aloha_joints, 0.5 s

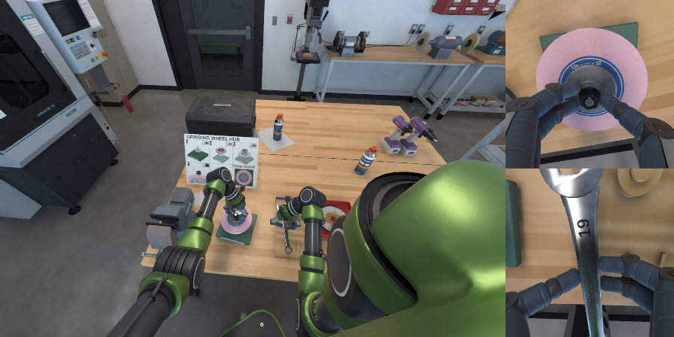R joints 38 -9 115 43 -108 94, 371 -351 1031, 1 2 -100, -47 -88 -2, 15, tips 0 -16 129, 12 16 131, -12 16 131. L joints -37 42 45 35 -100 73, 527 -187 1041, 4 3 -100, -84 -55 -5, 22, tips 0 20 145, 12 -19 147, -12 -19 147. Torso joints 830. Base. Camera 103 -41 1835, 59 -33 -74, -49 -87 0
[-0.648, 0.739, 0.788, 0.616, -1.742, 1.269, 0.18, 0.000, 0.020, 0.145, 0.012, -0.019, 0.147, -0.012, -0.019, 0.147, 0.657, -0.153, 2.003, 0.752, -1.887, 1.633, 0.12, 0.000, -0.016, 0.129, 0.012, 0.016, 0.131, -0.012, 0.016, 0.131, 0.830, 0.000, 0.000, 0.000]

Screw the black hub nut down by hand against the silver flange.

[-0.642, 0.637, 0.967, 0.653, -1.563, 1.640, 0.01, 0.000, 0.015, 0.144, 0.012, -0.013, 0.145, -0.012, -0.013, 0.145, 0.658, -0.151, 2.001, 0.753, -1.888, 1.633, 0.00, 0.000, -0.011, 0.127, 0.012, 0.010, 0.128, -0.012, 0.012, 0.129, 0.831, 0.000, 0.000, 0.000]
